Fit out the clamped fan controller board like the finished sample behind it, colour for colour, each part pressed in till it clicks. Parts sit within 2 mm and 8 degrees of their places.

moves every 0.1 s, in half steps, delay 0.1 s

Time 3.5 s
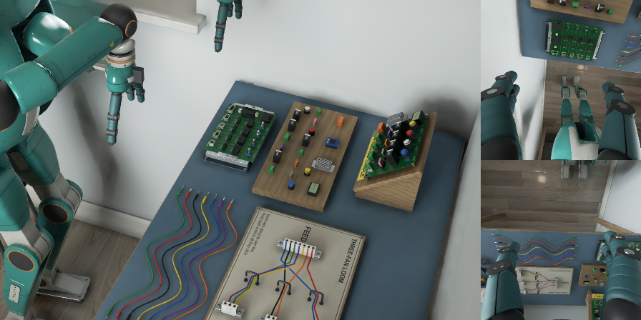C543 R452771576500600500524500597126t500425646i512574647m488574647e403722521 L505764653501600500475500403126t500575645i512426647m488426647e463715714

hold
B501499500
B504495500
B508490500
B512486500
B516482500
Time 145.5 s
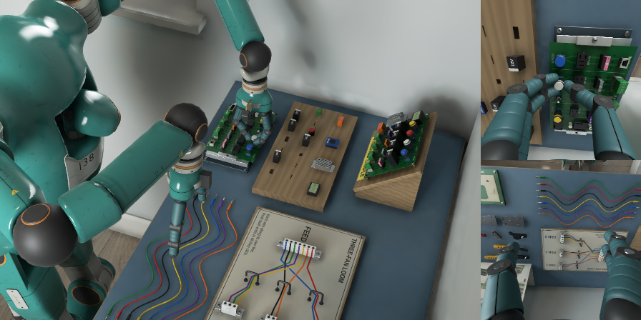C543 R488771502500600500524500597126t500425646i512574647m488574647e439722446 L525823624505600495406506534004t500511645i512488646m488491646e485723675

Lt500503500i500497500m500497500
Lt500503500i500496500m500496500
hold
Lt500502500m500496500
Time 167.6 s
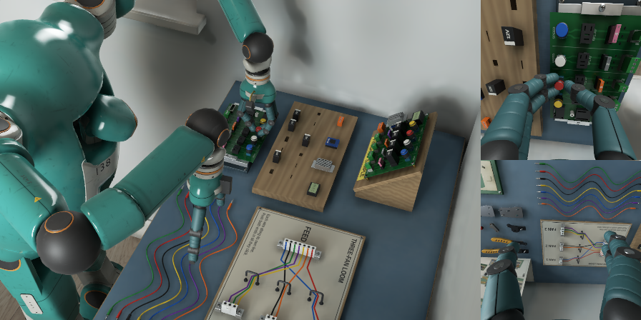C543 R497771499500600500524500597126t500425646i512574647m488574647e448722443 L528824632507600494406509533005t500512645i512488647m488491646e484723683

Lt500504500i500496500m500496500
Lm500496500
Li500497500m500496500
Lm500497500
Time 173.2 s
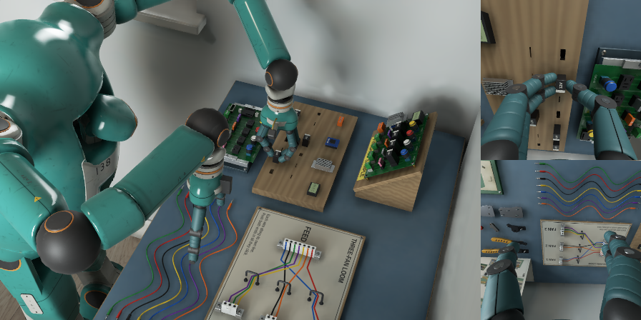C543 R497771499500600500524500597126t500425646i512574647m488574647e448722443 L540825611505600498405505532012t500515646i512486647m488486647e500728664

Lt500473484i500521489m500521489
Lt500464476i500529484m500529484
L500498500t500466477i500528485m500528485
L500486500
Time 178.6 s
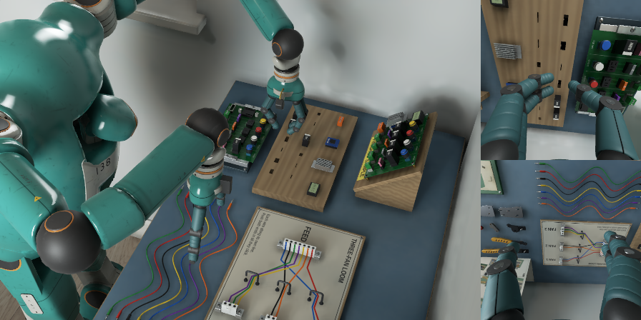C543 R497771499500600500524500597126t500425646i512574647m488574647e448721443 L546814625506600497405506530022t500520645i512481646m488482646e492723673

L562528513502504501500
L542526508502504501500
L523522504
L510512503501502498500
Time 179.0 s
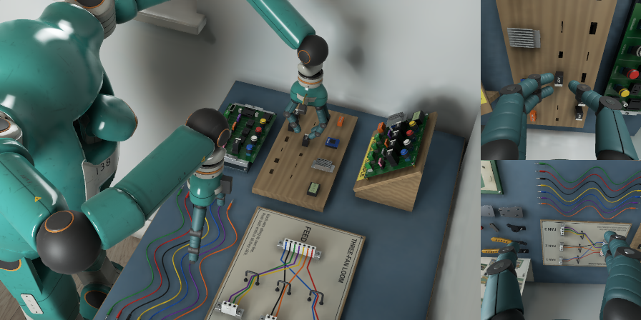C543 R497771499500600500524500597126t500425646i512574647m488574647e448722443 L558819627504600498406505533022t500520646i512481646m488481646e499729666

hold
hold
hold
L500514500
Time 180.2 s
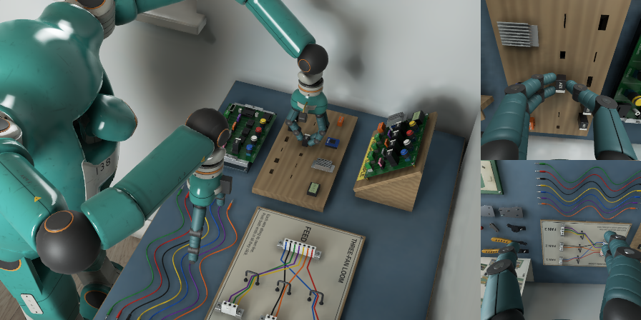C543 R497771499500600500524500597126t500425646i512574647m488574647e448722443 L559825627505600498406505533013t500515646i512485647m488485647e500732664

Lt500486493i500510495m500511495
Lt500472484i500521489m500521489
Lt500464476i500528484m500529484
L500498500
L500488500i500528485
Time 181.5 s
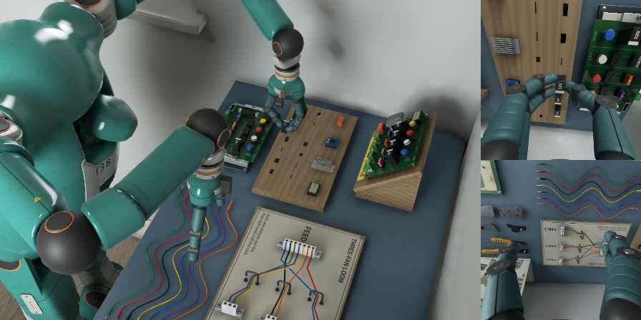C543 R497771499500600500524500597126t500425646i512574647m488574647e448722443 L542814627507600497405507531008t500512644i512487646m488487646e491722675

L409502497
L422514498497498501500
L443524499497496501500
L465528500e495502504
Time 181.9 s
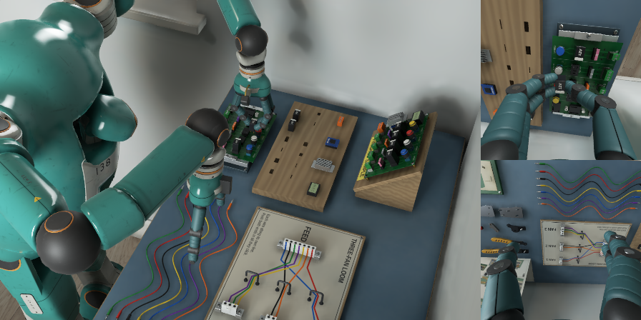C543 R497771499500600500524500597126t500425646i512574647m488574647e448722443 L523814627508600496405509529008t500512644i512487646m488487646e482720683

L484526500
L494514499
L497508501500500500500
hold
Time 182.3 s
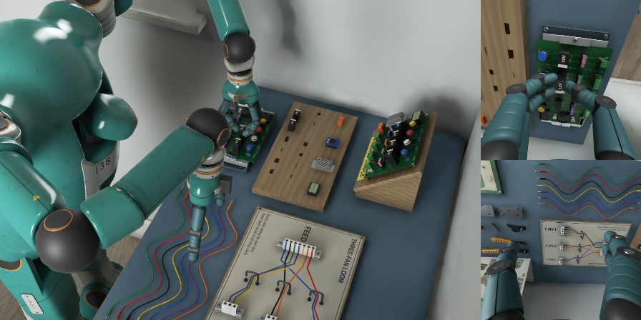C543 R497771499500600500524500597126t500425646i512574647m488574647e448721443 L518819627508600496404509527008t500512644i512487646m488487646e482721683

hold
hold
Lt500467479
L501498498
L503498499
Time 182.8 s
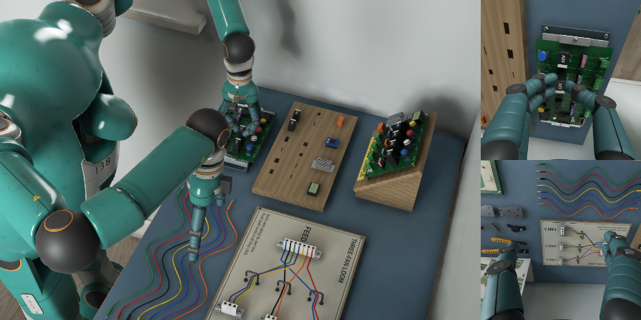C543 R497771499500600500524500597126t500425646i512574647m488574647e448721443 L518820627508600496404509527008t500512644i512487646m488487646e482721684

hold
hold
hold
L498504499499506502500
L499506497501510503500
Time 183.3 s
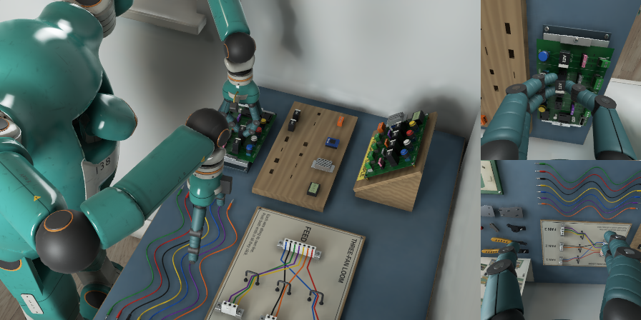C543 R497771499500600500524500597126t500425646i512574647m488574647e448721443 L518819627508600496404509527008t500512644i512487646m488487646e482721684

L499506497
L500506500
L499510502
L500516500
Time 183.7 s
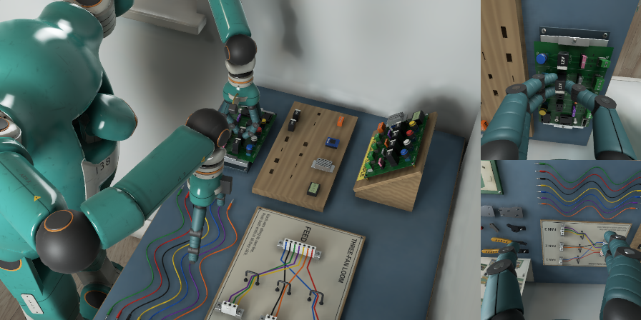C543 R497771499500600500524500597126t500425646i512574647m488574647e448721443 L518821626507600496405508531008t500512644i512487646m488487646e483722683

L499520502
L498524503
L498528503
L495532504501500503500
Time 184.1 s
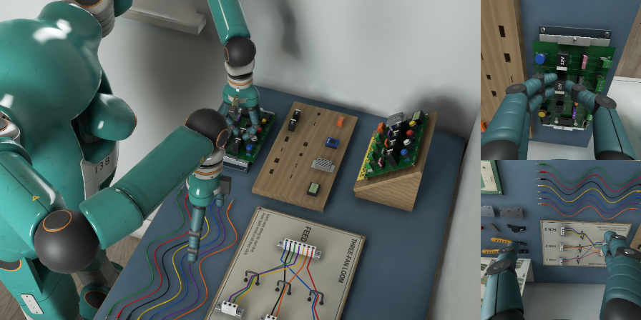C543 R496771499500600500524500597126t500425646i512574647m488574647e448721444 L518822626508600496406509532008t500512644i512487646m488487646e483722683

L497530505
L497530505
hold
hold
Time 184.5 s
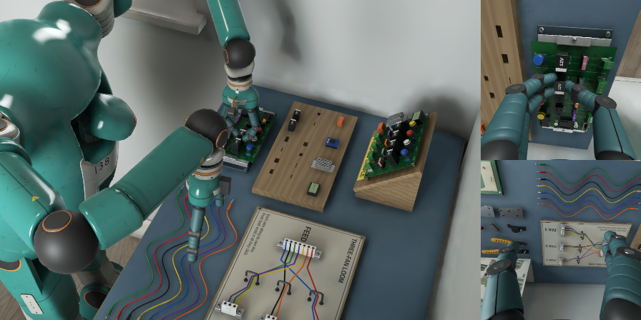C543 R496771499500600500524500597126t500425646i512574647m488574647e448721444 L518823626508600496406509532008t500512644i512487646m488487646e483723683

L499514502
L500500500t500474485i500522490m500522490
L500498500t500491496i500508497m500508497
L500498500t500501500i500499500m500499500
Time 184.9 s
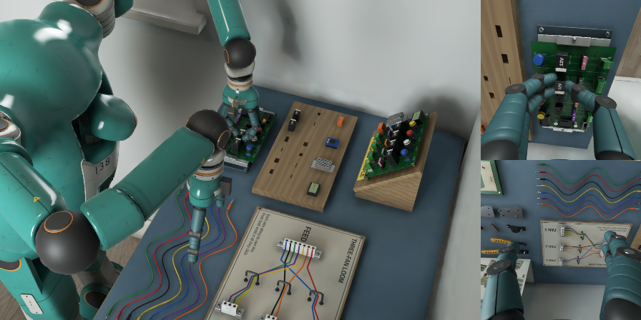C543 R497772499499600500524500597126t500425646i512574647m488574647e448722443 L518823626507600496406508532008t500512644i512487646m488487646e483723683

Lt500501500i500498500m500498500
Lt500502500i500498500m500498500
Lt500501499
hold
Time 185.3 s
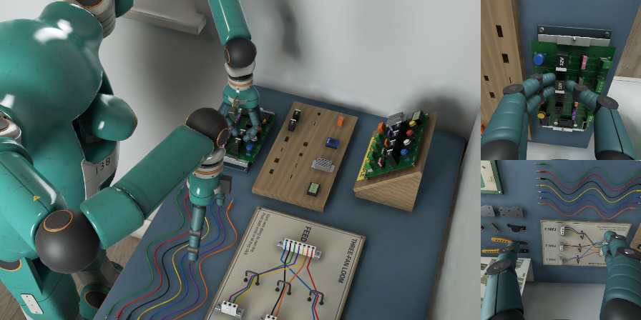C543 R497771499500600500524500597126t500425646i512574647m488574647e448721443 L518822626507600496405508532014t500515644i512484646m488484646e483723683

L500498500
L500488500
L503476502t500501500i500499500m500499500
L517464507
L535460516t500502501i500498500m500498500
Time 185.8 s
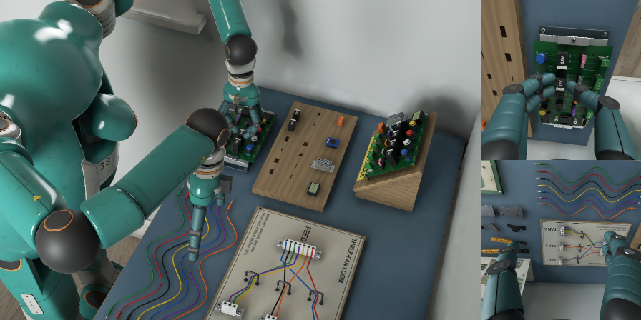C543 R497771499500600500524500597126t500425646i512574647m488574647e448721443 L518820626507600496405508532015t500516644i512484646m488484646e482722683

L563472528502502501500t500503501i500498500m500498500
L584492538t500503501e519498483
L591508542502502501500t500503501
L591518542502500501500i500499500
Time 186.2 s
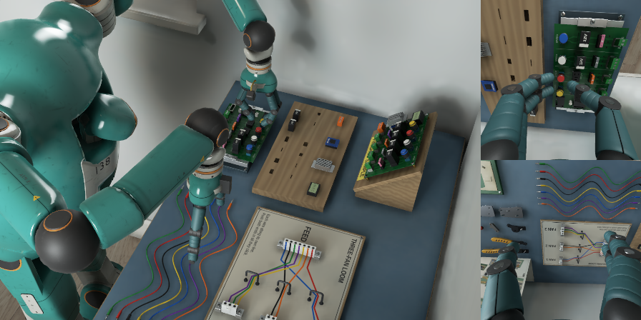C543 R497771499500600500524500597126t500425646i512574647m488574647e448721443 L530814632506600496406507532019t500518645i512482646m488482646e483720682

L578522537502500501500m500499500
L561524531502502501500
L542522520
L525518513
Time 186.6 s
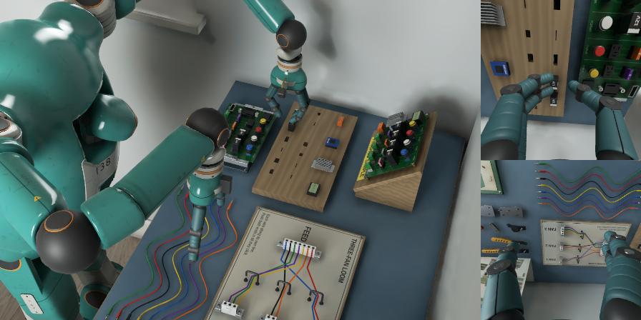C543 R497771499500600500524500597126t500425646i512574647m488574647e448721443 L547818640505600497406505533022t500520645i512481646m488481646e489724677

L510512506
hold
hold
L500500500
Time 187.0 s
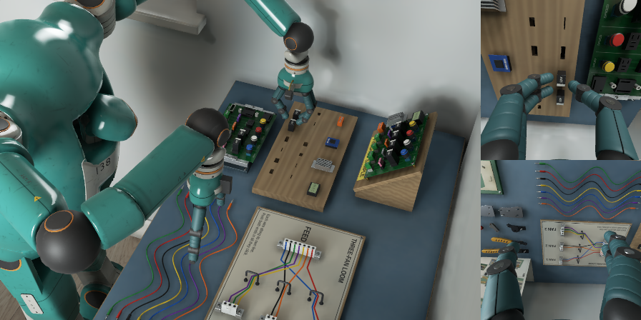C543 R497771499500600500524500597126t500425646i512574647m488574647e448721443 L551820642505600498406505534022t500520645i512481646m488480646e491726676

L500502500
L501512498502500501500
L500522500
L500524500
L502516501t500497500i500503500m500503500
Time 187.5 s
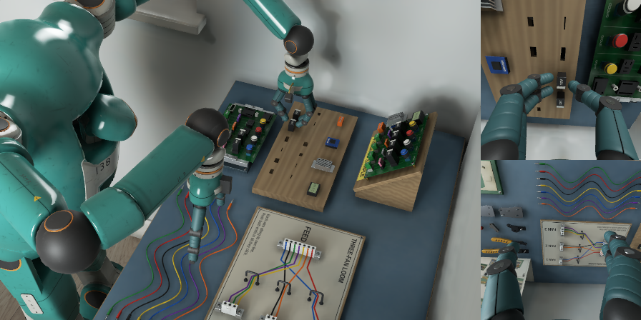C543 R497771499500600500524500597126t500425646i512574647m488574647e448721443 L551823642504600498406505534022t500520645i512481646m488480646e492728675

L500508500t500496500i500504500m500504500
L500502500t500496500i500504500m500504500
Lt500496500i500504500m500504500
Lt500496500i500504500m500504500
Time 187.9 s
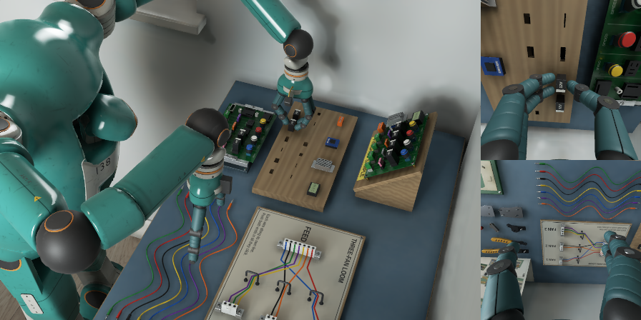C543 R497771499500600500524500597126t500425646i512574647m488574647e448721443 L551825642504600498406505534016t500517645i512484646m488484646e492729675

Lt500496500i500504500m500504500
Lt500494498i500504499m500504499
Lt500481490i500515493m500515493
Lt500469480i500525487m500525487
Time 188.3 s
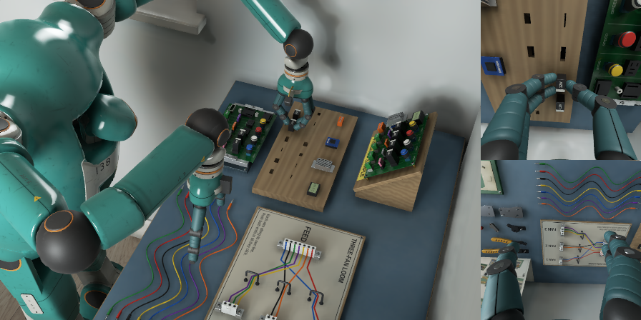C543 R497771499500600500524500597126t500425646i512574647m488574647e448721443 L551825642505600498406505534011t500514646i512486647m488486647e492729675

L500498500t500466477i500528485m500528485
L500490500t500467478
L498478499t500468479m500528485
L482470494e487476511
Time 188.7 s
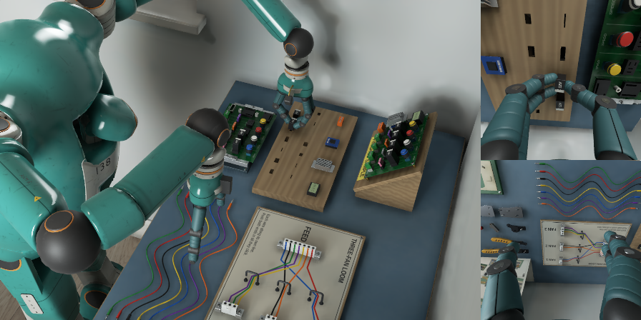C543 R497771499500600500524500597126t500425646i512574647m488574647e448722443 L551823642504600498406505534008t500512644i512487646m488486646e492728675

L463468492499500497500t500472484i500524488m500525488e476468521
L440468488t500477488i500520491m500520491
L424468483498498499500
L414476480
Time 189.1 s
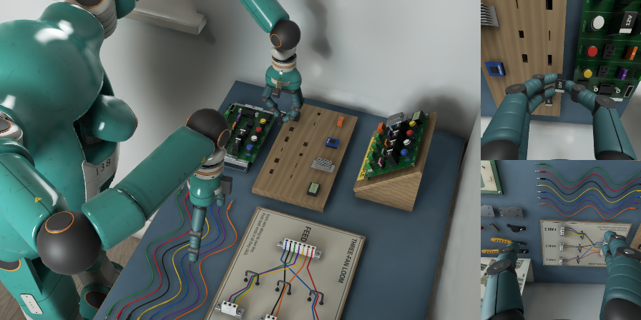C543 R497771499500600500524500597126t500425646i512574647m488574647e448722443 L541816639506600498406507534008t500512644i512487646m488486646e487723679

L412488480498500499500t500475486i500521490m500522490
L424504483498500499500
L443518487
L467526492
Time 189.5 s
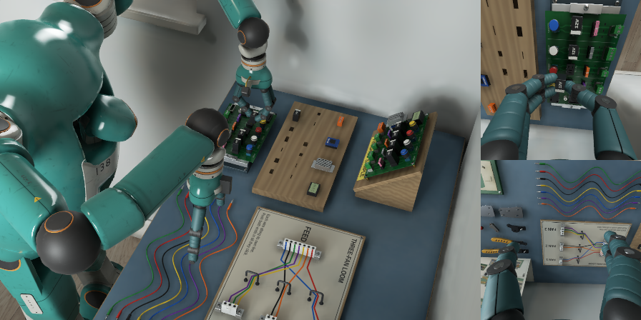C543 R497771499500600500524500597126t500425646i512574647m488574647e448722443 L524815636508600497406508533008t500512644i512487646m488486646e478719686

L484524495
L495514497
hold
hold
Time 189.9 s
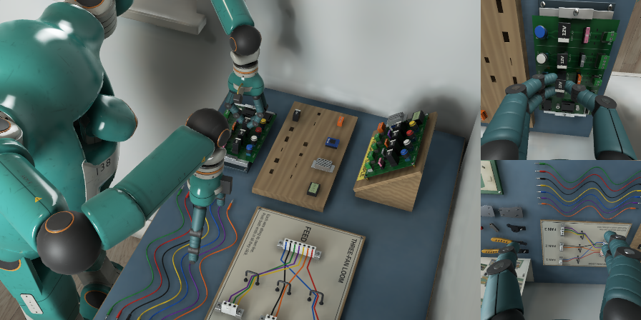C543 R497771499500600500524500597126t500425646i512574647m488574647e448722443 L521819635507600497406508533008t500512644i512487646m488486646e478721686

L501504503498494499500
L501506503499490497500
L501506503
L500506500
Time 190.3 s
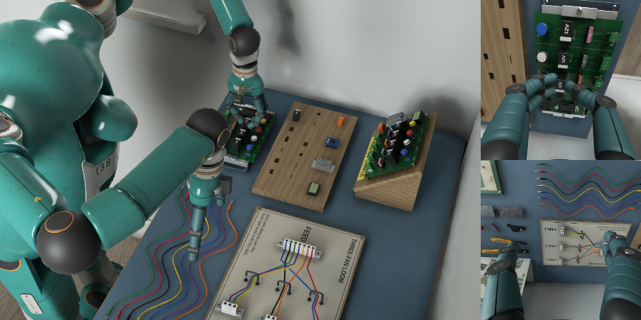C543 R497771499500600500524500597126t500425646i512574647m488574647e448722443 L521820635508600497405509529008t500512644i512487646m488486646e478721687

L500510500
L500516500t500474485i500523489m500523488
L499520502t500471482i500525487m500526486
L498524503500500500500t500468480i500528485m500529485
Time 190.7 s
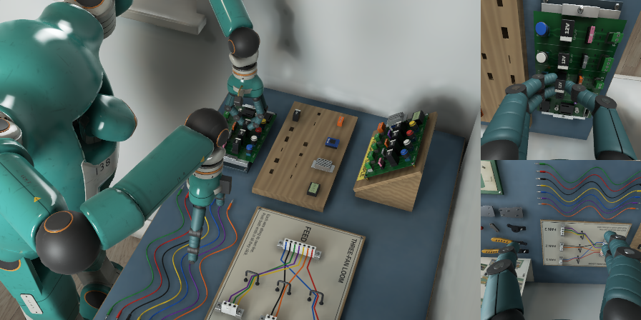C543 R496771499500600500524500597126t500425646i512574647m488574647e448722443 L521821635509600497405509529008t500512644i512487646m488486646e479722686

L497530505t500468479i500527486m500528486
L497532505e511506493
L497532505
L497530505
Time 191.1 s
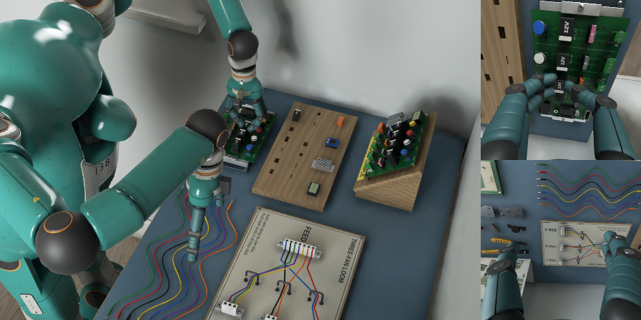C543 R496771499500600500524500597126t500425646i512574647m488574647e448722443 L521823635510599496405510529008t500511643i512487646m488486646e479722686

hold
hold
hold
hold
L498514503
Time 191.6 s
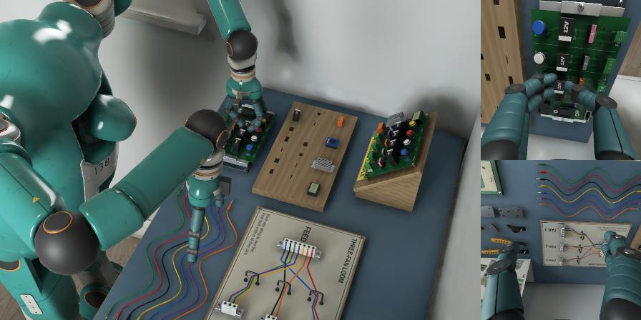C543 R496771499500600500524500597126t500425646i512574647m488574647e448722443 L521823635510599496405511529007t500511643i512487645m488486645e479722686

L502500501t500476487i500521491m500522491
L502498501t500491496i500508497m500508497
L502498501t500501500i500499500m500499500
Lt500501499i500498500m500498500
